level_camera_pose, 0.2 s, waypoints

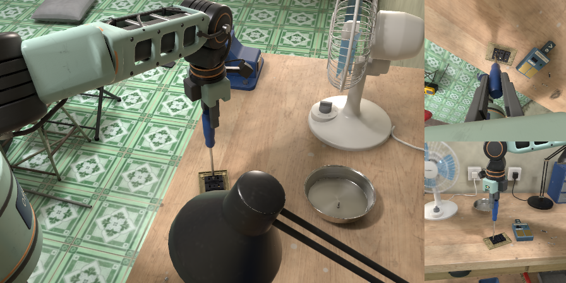R -34 593 670, 0 100 -1, 51 0 -86, 19. Camera 775, -4 69 72, 100 5 0
R492648418500600499551500414019

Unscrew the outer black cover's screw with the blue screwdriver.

R492647417500600500539500408000
